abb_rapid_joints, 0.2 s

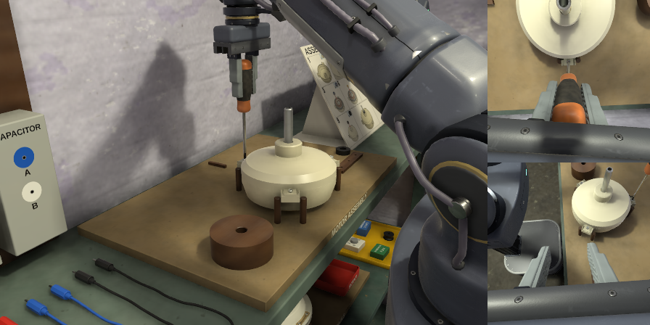R joints 72 9 37 97 15 90 -127, 330 -341 277, 1 70 -71, 100 0 1, 46. L joints -27 65 29 47 -41 89 -137, 534 -120 227, 1 0 -100, 14 99 0, 29. Torso joints 542. Base. Camera 60 577 405, 53 -77 -37, -83 -56 -3
T_ROB_R: MoveAbsJ [71.8,9.2,36.5,97.2,14.7,89.6,-127.1], vmax, fine, tool0;
T_ROB_R: g_MoveTo 46.4;
T_ROB_L: MoveAbsJ [-26.8,64.6,29.4,46.7,-40.9,88.9,-137.4], vmax, fine, tool0;
T_ROB_L: g_MoveTo 28.9;
Set_torso [542.1];
Set_base [0.0,0.0,0.0];

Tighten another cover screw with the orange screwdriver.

T_ROB_L: MoveAbsJ [-26.7,64.5,29.6,46.6,-40.6,89.2,-137.9], vmax, fine, tool0;
T_ROB_L: g_MoveTo 0.4;
